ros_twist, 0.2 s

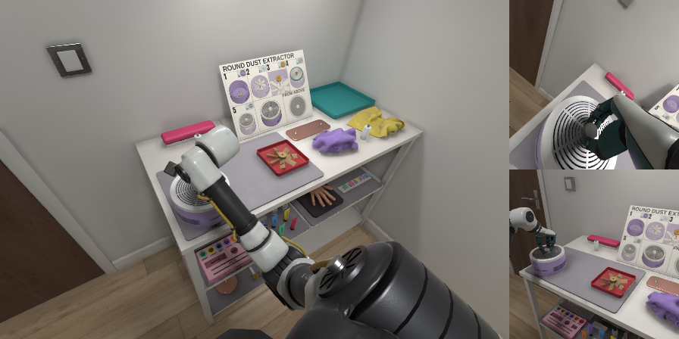R 499 -315 910, 0 0 -100, 99 -17 0, 21, tips 15 28 124, 24 64 126, 6 63 126, -10 43 56, -22 42 51. Base. Head -47 42. Camera 75 -66 1425, 47 -54 -69, -73 -68 4

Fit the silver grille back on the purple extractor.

twist: {linear: {x: -0.004, y: -0.001, z: 0.002}, angular: {x: 0.00, y: 0.01, z: -0.08}}
gripper: {position: 0.007}
thumb: {thumb_x: -0.004, thumb_y: -0.096, thumb_z: 0.035}
index: {index_x: 0.010, index_y: 0.049, index_z: 0.016}
middle: {middle_x: 0.003, middle_y: 0.041, middle_z: 0.021}
ring: {ring_x: 0.000, ring_y: 0.000, ring_z: 0.000}
little: {little_x: 0.000, little_y: 0.000, little_z: 0.000}
cmd_vel: {linear: {x: 0.000, y: 0.000}, angular: {z: 0.00}}
head: {pan: 0.00, tilt: 0.00}
